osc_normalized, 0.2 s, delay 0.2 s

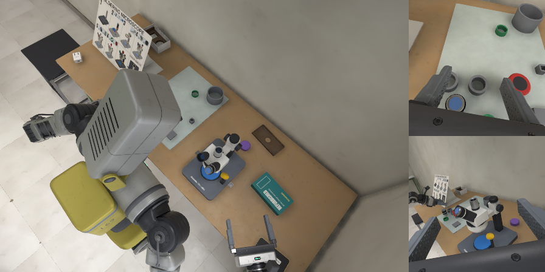R 253 -348 360, 55 83 -7, 83 -56 -1, 110. L 350 359 126, 80 3 -60, 1 -100 -3, 70. Base. Camera 45 -296 1170, 33 28 -90, 75 -65 7

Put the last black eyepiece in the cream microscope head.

[0.000, 0.000, 0.000, 0.000, 0.000, 0.000, -1.00, -0.016, 0.024, -0.062, -0.005, 0.004, 0.015, -0.27, 0.000, 0.000, 0.000]
